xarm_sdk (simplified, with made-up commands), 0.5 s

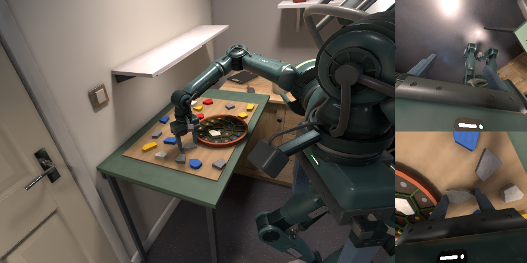R 477 -315 30, 0 0 -100, 87 49 0, 61. L 284 306 347, 0 0 -100, 0 -100 0, 110. Base. Camera 423 489 626, 1 -83 -55, -99 6 -10
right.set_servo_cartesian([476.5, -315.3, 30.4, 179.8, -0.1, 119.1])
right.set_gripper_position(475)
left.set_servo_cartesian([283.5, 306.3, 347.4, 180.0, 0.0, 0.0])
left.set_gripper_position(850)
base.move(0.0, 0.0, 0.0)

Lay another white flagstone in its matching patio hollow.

right.set_servo_cartesian([474.9, -318.0, 53.3, 179.9, -0.1, 115.6])
right.set_gripper_position(423)
left.set_servo_cartesian([283.7, 306.2, 347.3, 180.0, 0.0, 0.0])
